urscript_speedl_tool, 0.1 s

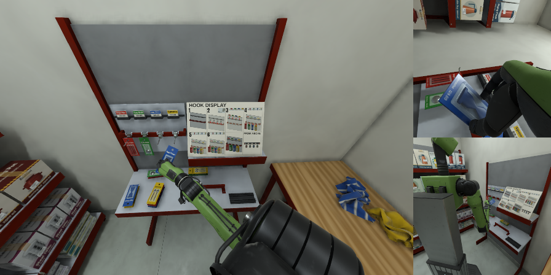R -205 537 472, -29 34 90, -80 -59 -4, 25, tips 15 19 124, 15 74 125, 6 45 63, -10 43 56. Base. Head -44 38. Camera 902, 0 62 79, 100 0 0

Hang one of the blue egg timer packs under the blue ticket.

speedl(in_tool([0.064, -0.054, 0.034, 0.00, 0.00, 0.00]), a=5)
rq_move(229)
set_thumb([0.000, 0.000, 0.000])
set_index([0.000, 0.000, 0.000])
set_middle([0.000, 0.000, 0.000])
set_ring([0.000, 0.000, 0.000])
set_base([0.000, 0.000, 0.00])
set_head([0.00, 0.00])
